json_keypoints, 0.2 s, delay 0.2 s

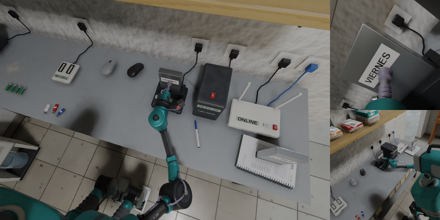R 647 -190 135, 100 2 2, 3 -70 -71, 0. Camera 300 -317 725, 34 17 -93, 29 -95 -7
{"arm": {"points": [526.8, -191.8, 132.0, 646.5, -183.0, 141.8, 647.0, -197.0, 127.5]}}

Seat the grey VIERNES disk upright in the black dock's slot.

{"arm": {"points": [526.6, -191.8, 123.2, 646.3, -182.9, 133.3, 646.9, -196.9, 119.1]}}
